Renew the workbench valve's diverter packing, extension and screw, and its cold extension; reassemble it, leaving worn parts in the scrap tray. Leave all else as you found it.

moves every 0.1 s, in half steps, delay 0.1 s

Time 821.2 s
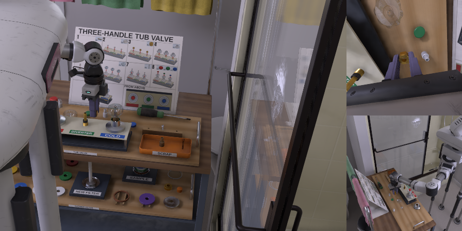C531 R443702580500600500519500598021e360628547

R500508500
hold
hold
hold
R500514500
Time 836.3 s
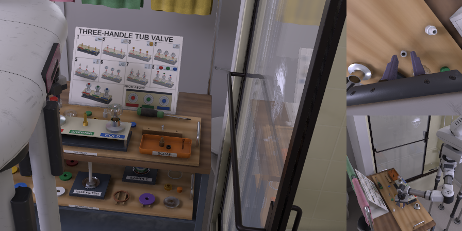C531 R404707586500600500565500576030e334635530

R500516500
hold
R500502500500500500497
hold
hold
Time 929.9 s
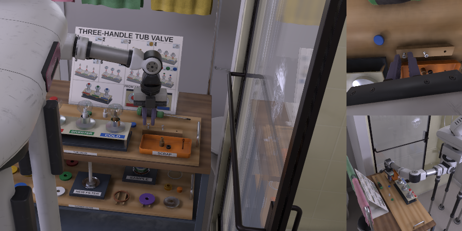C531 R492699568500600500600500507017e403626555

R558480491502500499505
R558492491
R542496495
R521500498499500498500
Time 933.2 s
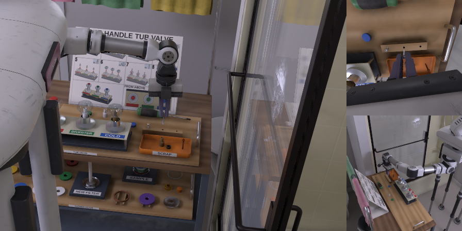C531 R505688567501600501600499507008e415622553

R494414496
R485410496e488462495
R463416494
R438432488
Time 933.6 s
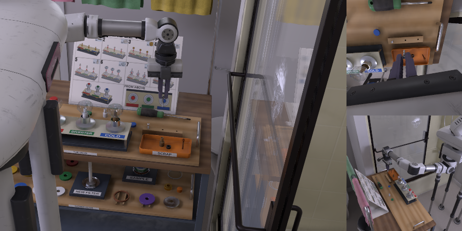C531 R501668566501600501600499507008e410612552

R420454483
R409476482
R404492482
R402498481
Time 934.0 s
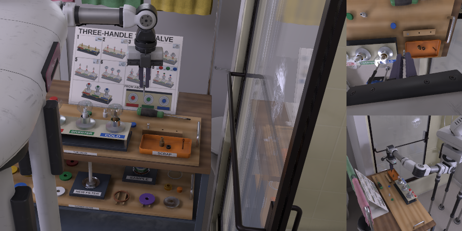C531 R485661563501600501600499507008e396607551

R402500481499500503500
R404498481
R403498479e405504475
R404500481
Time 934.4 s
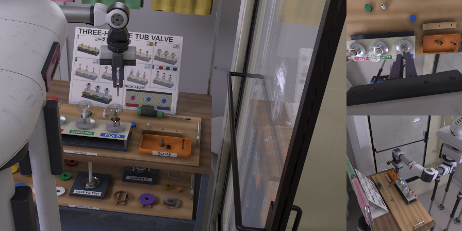C531 R464660559500600501600500507008e376605548

R406500482
R413498482
R433498486
R454500492
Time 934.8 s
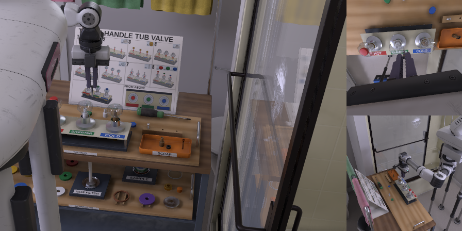C531 R444660555500600501600499508008e356606541

R478500495
R493500499
hold
hold
hold
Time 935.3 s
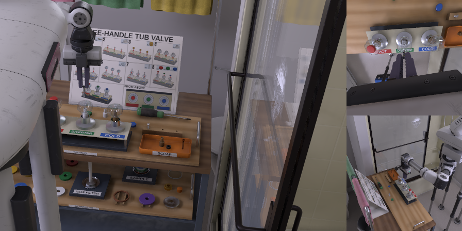C531 R440660555500600501600500507008e350606537

R501502502
R501508502
R501512502
R501512502
R499510503
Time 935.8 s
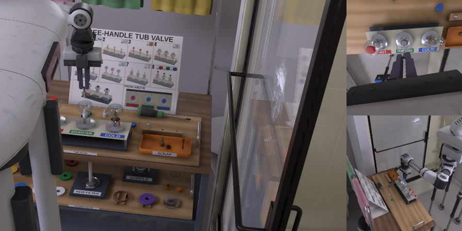C531 R440661555500600501600500507008e351607538

R499510503
R501512502
R500512500
R500512500
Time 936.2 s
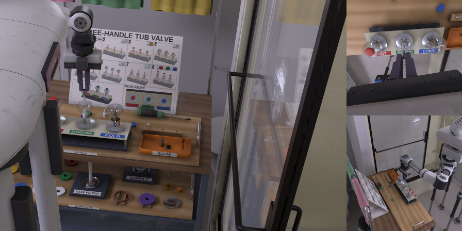C531 R440664556500600501600500507008e351608538

R500512500
R500512500
R500510500
R500510500
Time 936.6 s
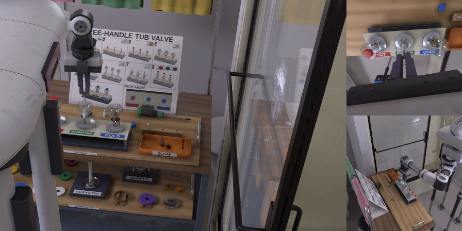C531 R440666555500600501600500507008e350609538

R500512500
R500512500
R500512500
R500510500
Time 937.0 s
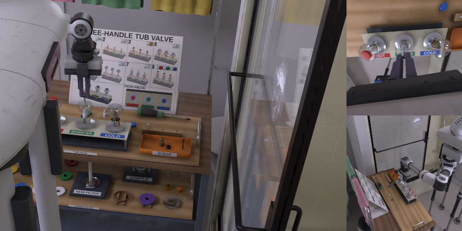C531 R440669555500600501600500507008e350610539

R500510500
R500512500
R500512500
R500512500
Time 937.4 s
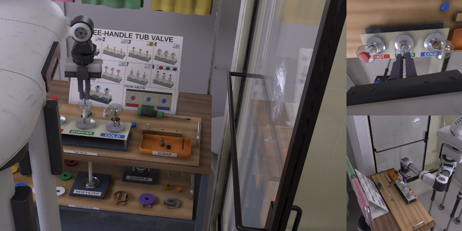C531 R440671555500600501600500507008e350611539

R500512500
R500512500
R500510500e500516504
R500510500e497516504
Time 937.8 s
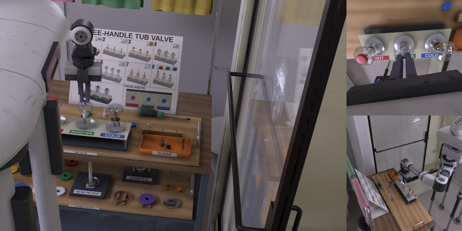C531 R440674556500600501600500507008e350612539

R500512500e501506502
R500508500
R501500502
hold
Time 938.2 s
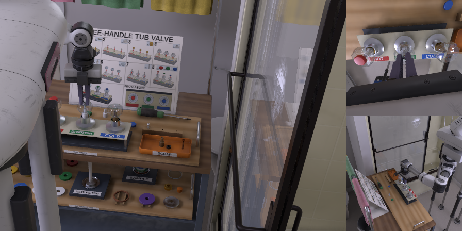C531 R440675555500600501600500507008e350614540

R501500502500500500497
hold
hold
hold
R501500502500500500510
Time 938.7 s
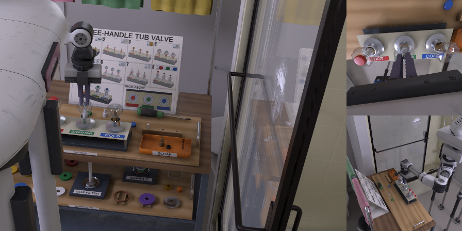C531 R440675555500600500600500507007e350614540

hold
hold
hold
hold
hold
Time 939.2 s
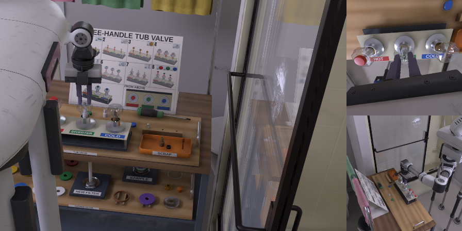C531 R440675556500600500600500507018e350614540

hold
hold
R504478500500498500500
R513458500500496500522
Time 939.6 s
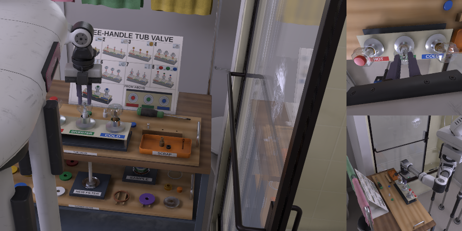C531 R440675555500600500600500508018e350614540

R545464496500488500500
R577484493500480500540
R592498493500476500532
R588502493500478500526e583494533
